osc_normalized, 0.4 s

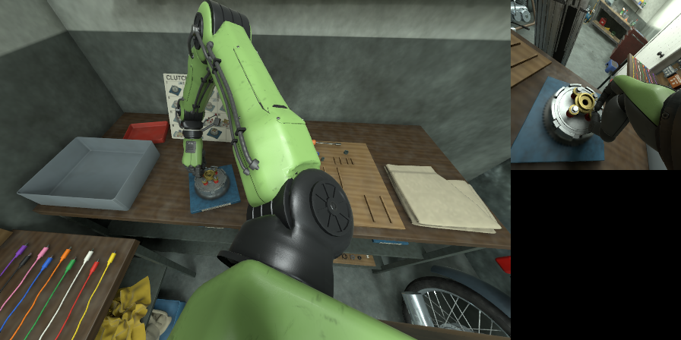R 424 -345 93, 0 0 -100, -35 94 0, 0, tips 18 35 106, 19 55 108, 7 43 69, -10 40 61. Base. Head -66 52. Camera 81 -68 611, 25 -56 -79, -91 -41 0

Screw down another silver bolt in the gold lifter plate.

[0.000, -0.005, 0.003, -0.018, -0.004, -0.375, 1.00, 0.000, 0.007, -0.006, 0.001, -0.006, -0.006, 0.000, 0.001, -0.017, 0.000, 0.006, -0.020, 0.000, 0.000, 0.000, 0.000, 0.000]
